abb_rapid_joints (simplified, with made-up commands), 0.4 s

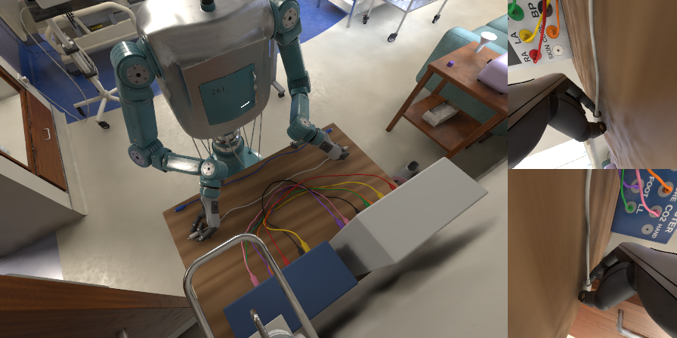R joints 11 22 -34 113 -42 -91 9, 441 -316 811, 4 -82 -57, 100 5 0, 11, tips 15 29 124, 15 65 126, 6 44 74. L joints 12 20 -34 112 -44 -94 10, 438 312 811, -1 82 -57, -100 -2 0, 11, tips 15 -28 124, 15 -65 126, 7 -44 75. Torso joints 287. Base. Camera 728 -239 1582, -45 24 -86, 51 86 -3
T_ROB_R: MoveAbsJ [11.2,22.3,-33.8,113.5,-41.6,-90.6,9.0], v10, fine, tool0;
T_ROB_R: g_MoveTo 10.5;
T_ROB_R: Set_thumb [15.0,28.8,124.1];
T_ROB_R: Set_index [15.2,65.2,125.7];
T_ROB_R: Set_middle [6.3,43.5,73.9];
T_ROB_L: MoveAbsJ [12.4,19.9,-34.3,111.5,-43.9,-93.9,10.5], v10, fine, tool0;
T_ROB_L: g_MoveTo 10.7;
T_ROB_L: Set_thumb [14.8,-28.5,123.9];
T_ROB_L: Set_index [15.3,-64.8,125.7];
T_ROB_L: Set_middle [6.7,-43.5,74.6];
Set_torso [287.1];
Set_base [0.0,0.0,0.0];

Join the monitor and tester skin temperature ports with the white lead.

T_ROB_R: MoveAbsJ [11.1,22.3,-33.8,113.5,-41.5,-90.7,8.9], v10, fine, tool0;
T_ROB_R: g_MoveTo 4.0;
T_ROB_R: Set_thumb [15.0,32.8,124.1];
T_ROB_R: Set_index [15.2,59.2,125.7];
T_ROB_R: Set_middle [6.1,42.9,73.7];
T_ROB_L: MoveAbsJ [12.3,19.9,-34.2,111.6,-43.6,-93.8,10.6], v10, fine, tool0;
T_ROB_L: g_MoveTo 3.7;
T_ROB_L: Set_thumb [15.0,-33.7,124.3];
T_ROB_L: Set_index [15.2,-58.8,125.7];
T_ROB_L: Set_middle [6.6,-43.6,74.8];
Set_base [0.2,0.0,0.0];
